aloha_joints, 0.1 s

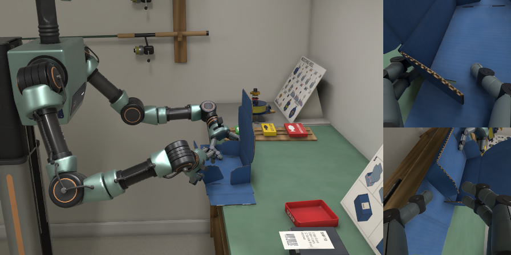R joints 12 25 100 77 -78 -39, 547 -179 90, 36 79 -50, 48 31 82, 42, tips 0 -30 145, 12 29 146, -12 30 146. L joints 35 6 57 64 -76 -3, 665 104 25, 31 -81 -50, -95 -24 -20, 74, tips 0 44 145, 12 -48 146, -12 -47 146. Torso joints 713. Base. Camera 457 -1492 664, 3 95 -31, 100 -4 -2
[0.615, 0.112, 0.987, 1.114, -1.329, -0.045, 0.59, 0.000, 0.044, 0.145, 0.012, -0.048, 0.146, -0.012, -0.047, 0.146, 0.206, 0.431, 1.737, 1.339, -1.359, -0.680, 0.33, 0.000, -0.030, 0.145, 0.012, 0.029, 0.146, -0.012, 0.030, 0.146, 0.713, 0.000, 0.000, 0.000]

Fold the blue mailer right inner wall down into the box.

[0.606, 0.111, 0.969, 1.091, -1.307, -0.085, 0.57, 0.000, 0.044, 0.146, 0.012, -0.045, 0.146, -0.012, -0.044, 0.146, 0.080, 0.481, 1.770, 1.447, -1.153, -0.515, 0.24, 0.000, -0.022, 0.144, 0.012, 0.023, 0.145, -0.012, 0.024, 0.145, 0.713, 0.000, 0.000, 0.000]
